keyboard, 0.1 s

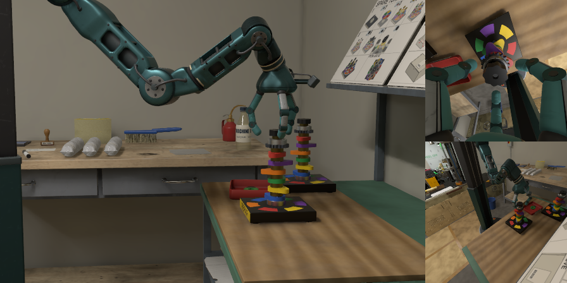R 155 145 1362, 0 100 0, -75 0 -66, 72, tips 0 -44 153, 38 22 152, -38 22 152. Base. Camera 1250, 0 13 99, 100 0 0

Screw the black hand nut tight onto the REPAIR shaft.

> d1 w1 q7 x11 thumb 0 -2 0 index 2 1 0
